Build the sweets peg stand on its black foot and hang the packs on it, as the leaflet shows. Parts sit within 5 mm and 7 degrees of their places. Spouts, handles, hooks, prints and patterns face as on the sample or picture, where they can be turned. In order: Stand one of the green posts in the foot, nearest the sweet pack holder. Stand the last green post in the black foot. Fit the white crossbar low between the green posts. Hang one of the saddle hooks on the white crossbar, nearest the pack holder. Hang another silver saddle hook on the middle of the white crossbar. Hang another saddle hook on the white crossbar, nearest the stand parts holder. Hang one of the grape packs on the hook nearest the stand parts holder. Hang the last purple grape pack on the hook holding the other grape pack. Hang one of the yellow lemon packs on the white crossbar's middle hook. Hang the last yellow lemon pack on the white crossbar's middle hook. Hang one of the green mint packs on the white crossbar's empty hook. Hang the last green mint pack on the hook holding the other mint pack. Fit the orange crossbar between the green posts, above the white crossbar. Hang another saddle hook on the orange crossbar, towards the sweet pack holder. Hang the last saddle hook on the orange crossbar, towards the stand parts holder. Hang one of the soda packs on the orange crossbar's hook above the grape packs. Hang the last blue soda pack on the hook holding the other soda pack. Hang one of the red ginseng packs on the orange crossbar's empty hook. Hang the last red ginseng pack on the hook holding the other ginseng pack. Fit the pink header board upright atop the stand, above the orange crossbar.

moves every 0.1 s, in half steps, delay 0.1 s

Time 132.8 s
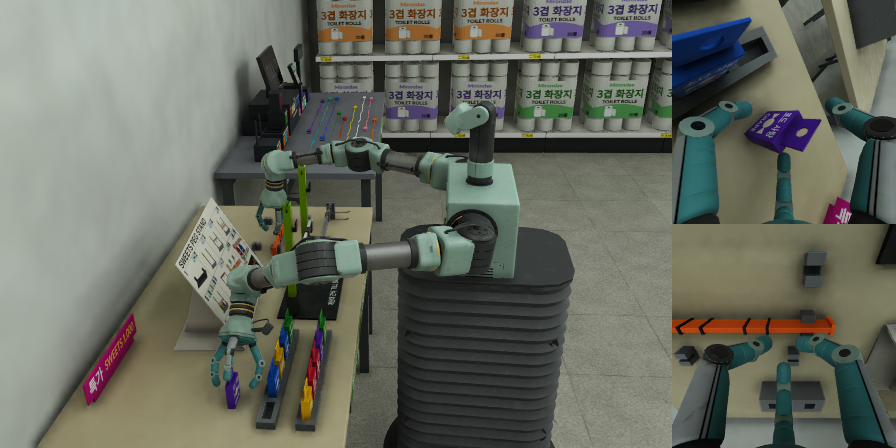C526 R440746746490599501442495419032t500476647i520512647m479512646e516679739 L433748552491565425497424435087t500557646i543476647m458476646e488674558

L503444499t500493500
L503440499
L503444499
L504456498
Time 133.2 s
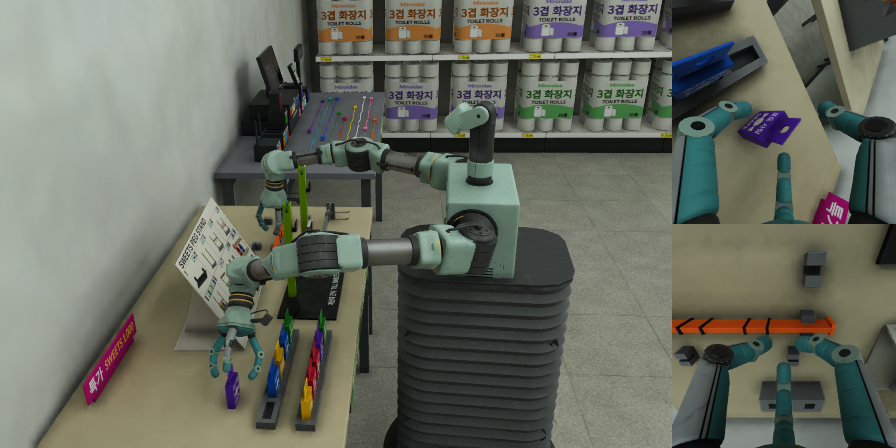C526 R440746746490599501442495419032t500476647i520512647m479512646e516679739 L433740552491565425497424435082t500550646i543476647m458476646e489668557

L503470499
hold
L503492499
hold
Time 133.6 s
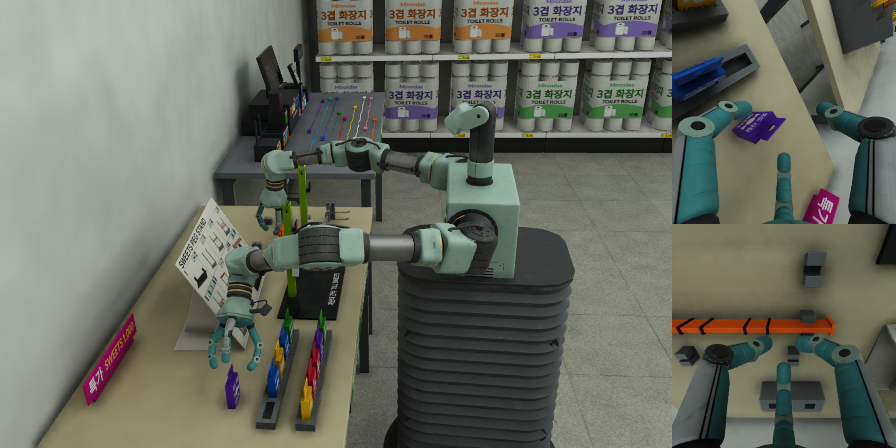C526 R440746746490599501442495419032t500476647i520512647m479512646e516679739 L433735552491565425497424435082t500549646i543476647m458476646e489665557

hold
L503496499502504497500t500492500i492504500m507504500
L503496499505510491500t500488500i489505500m510506500
L503496499510522483500t500488500i489505500m510506500
L501494498514534476500t500488500i489506500m510506500
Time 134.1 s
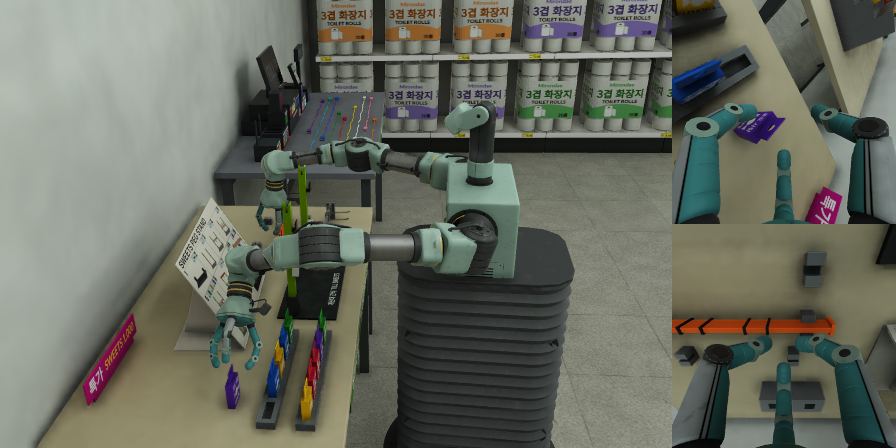C526 R440746746490599501442495419032t500476647i520512647m479512646e516679739 L433735552490567427491426433063t500539647i534480647m466480647e490665556

L501494498519548467500t500488500i489506500m510506500
L503492499520558461500t500488500i489506500m510506500
L503494499522566457500t500488500i489507500m510506500
L503492499522568457500t500488500i489507500m511506500
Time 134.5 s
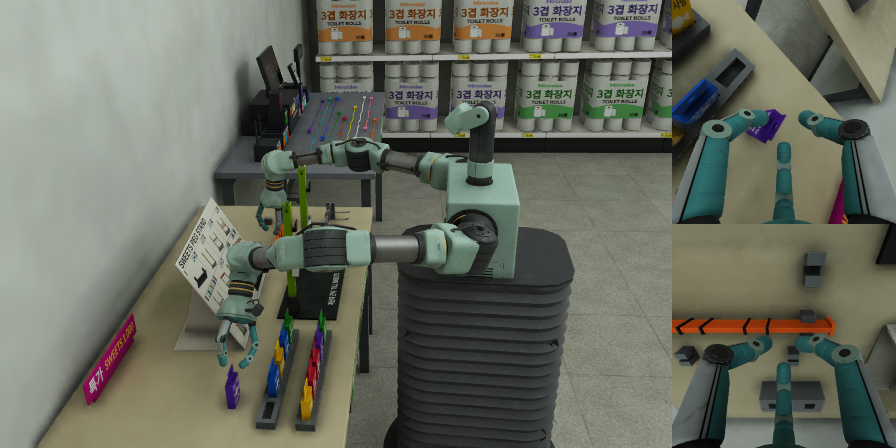C526 R440746746490599501442495419032t500476647i520512647m479512646e516679739 L433735552485578439456439434035t500524647i522487647m477487647e493662547

L501492498521570459500t500499499i498502499m502501499
L500492500521572464500t500495498i493504497m507504497
L501492498520574465500t500499500i499501500m502501500
L501492498519574467500t500495499i494503498m506503498
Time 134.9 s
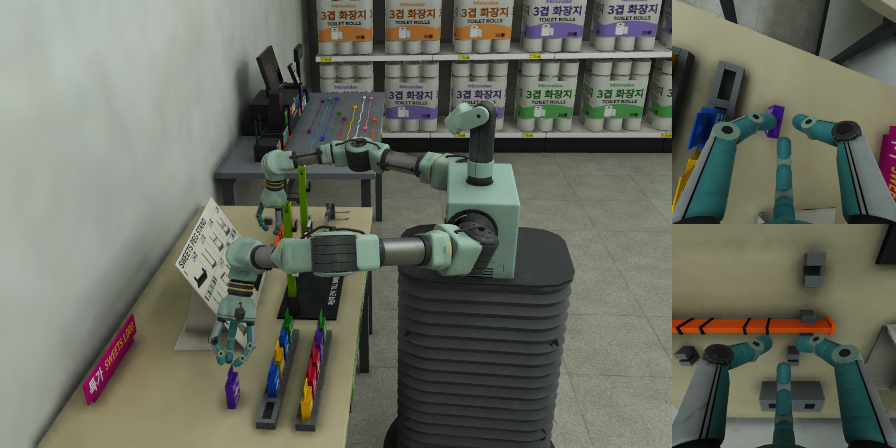C526 R440746746490599501442495419032t500476647i520512647m479512646e516679739 L432735552482587454424458450021t500519645i515491645m483490645e497661541

L501490498520576470500t500493498i491505496m509505497
L501490498518576473500t500499501i499500501m501500501
L502492497518578476500t500500501i500500501m500500501
L502492497519578479500t500497499i496502499m504502499
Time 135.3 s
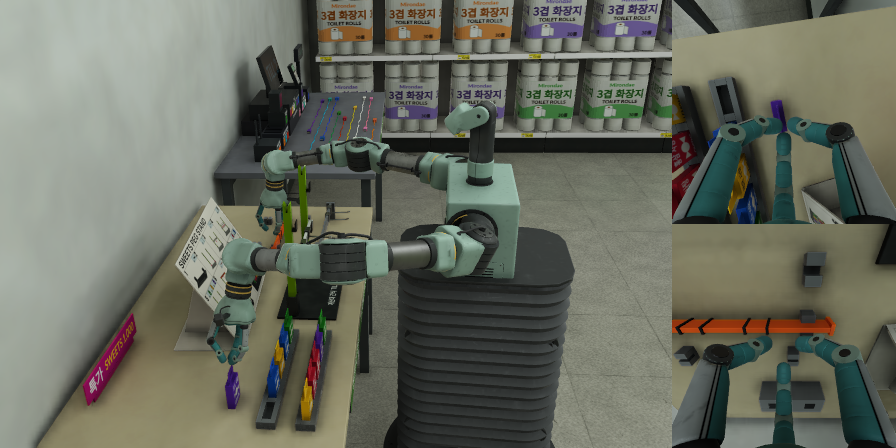C526 R440746746490599501442495419032t500476647i520512647m479512646e516679739 L432734553482594472404477484011t500514645i510494645m488493645e501661533

L503492495520580481500t500501500i503499501m499499501
L503492495519580483500t500502501
L505494496519580488500m496498502
L503494495519580490500
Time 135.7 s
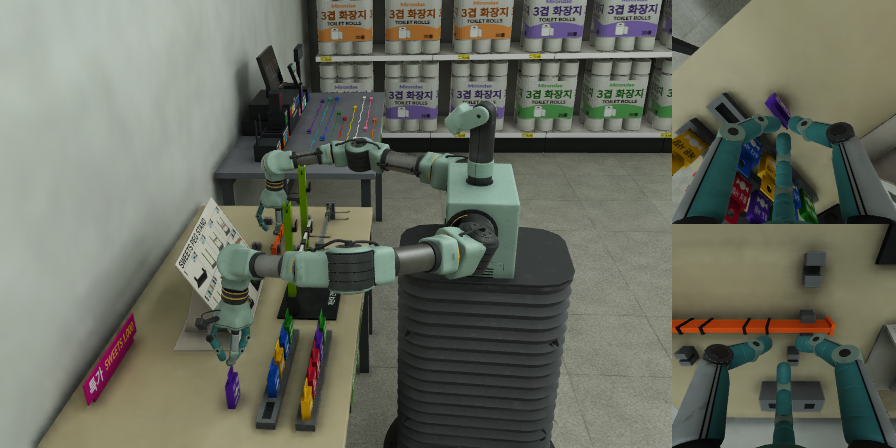C526 R440746745490599501442495419032t500476647i520512647m479512646e516679739 L432733552485599493406488532014t500515646i513493646m487492646e505663527

L503494495522582494500
L504494493523582497500
L504496493525582501500
L505496491524580502500
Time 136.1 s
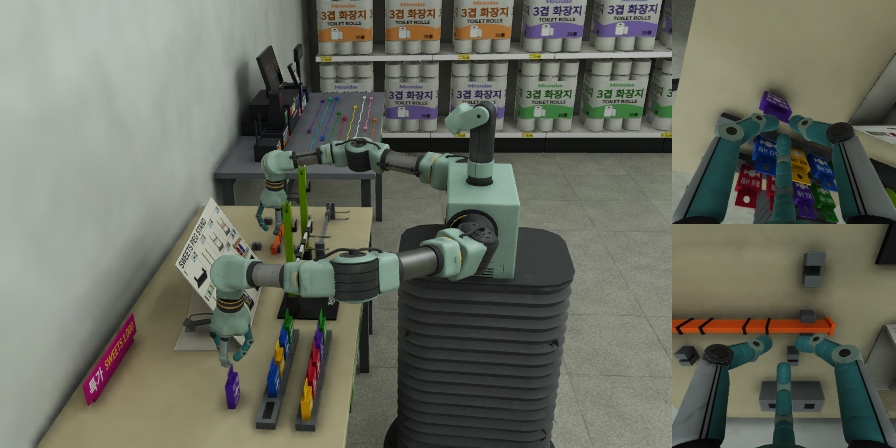C526 R440746746490599501442495419032t500476647i520512647m479512646e516679739 L433733552489599512430483569016t500516647i514493646m486492646e507666523

L504496493527580506500
L504498493527580509500
L503498495529578510500
L503500495528576512500
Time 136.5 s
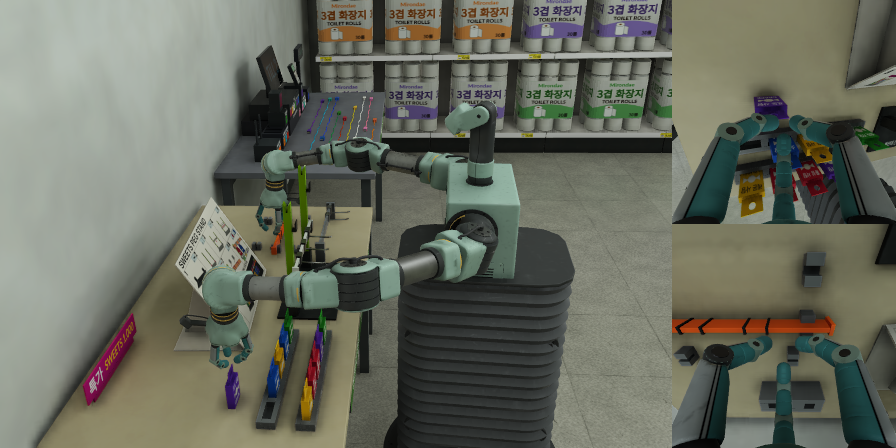C526 R440746745490599501442495419032t500476647i520512647m479512646e516679739 L433733551495595531467469589016t500516647i514493646m486492646e506670523

L502498497528570512500
L504498498525560512500
L504498498520544509500
L504498500514530508500
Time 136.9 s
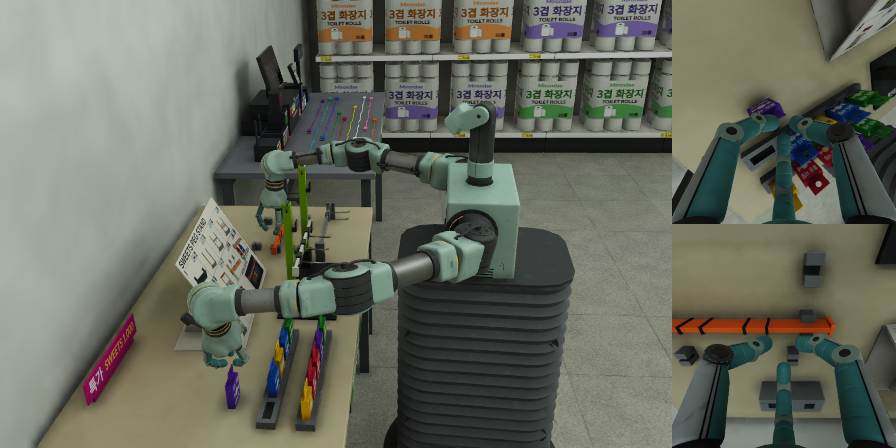C526 R440746745490599502442495419032t500476647i520512647m479512646e516679739 L433733551502589545499455590016t500516647i514493646m486492646e503673526

L504498500507516504500
L503498502503508502500
L503496502
hold
